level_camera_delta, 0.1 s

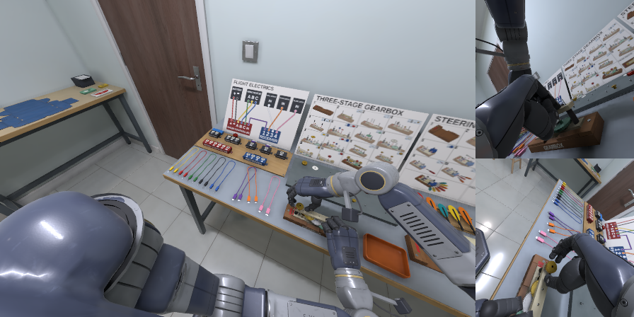R 212 491 271, 1 100 0, -85 1 53, 31, tips 15 23 124, 23 70 125, 6 69 125, -10 40 62, -21 39 56. L 305 505 217, 10 54 84, -6 84 -53, 0, tips 21 -44 80, 17 -51 125, 6 -43 74, -10 -40 66, -22 -38 60. Base. Camera 573, 0 70 71, 100 0 0

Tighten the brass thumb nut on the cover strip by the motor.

R500500500500448501499i500500500m500500500r500500502l500500502 L499506501499500501500t501499501i500504498m500500501r500500500l500500501 B500500500
